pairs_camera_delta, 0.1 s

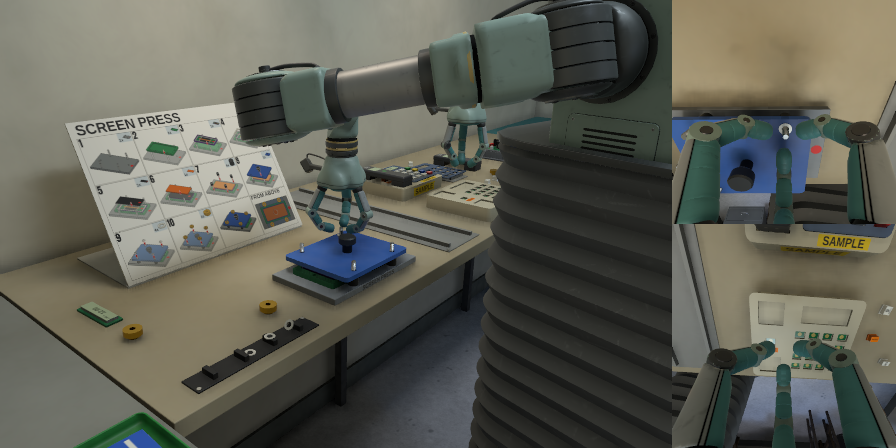R 305 -154 1347, -1 94 34, 92 -13 38, 25, tips 0 -20 147, 18 10 147, -18 10 146. L 11 12 1081, 0 94 33, 19 -33 93, 29, tips 0 23 133, 19 -11 133, -19 -11 132. Base. Camera 1229, 0 -94 -34

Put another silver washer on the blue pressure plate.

R: position x=+0 y=+0 z=+0 grip=+1 thumb thumb_x=+0 thumb_y=+1 thumb_z=+0 index index_x=+0 index_y=-1 index_z=+0 middle middle_x=+0 middle_y=+0 middle_z=+0 | L: position x=-9 y=-34 z=-35 rotation rx=-0.1 ry=+0.0 rz=-0.1 grip=-1 thumb thumb_x=+0 thumb_y=+1 thumb_z=+0 index index_x=+0 index_y=+0 index_z=+0 middle middle_x=+1 middle_y=+0 middle_z=+0 | base forward=+0 left=+0 turn_left=+0.0
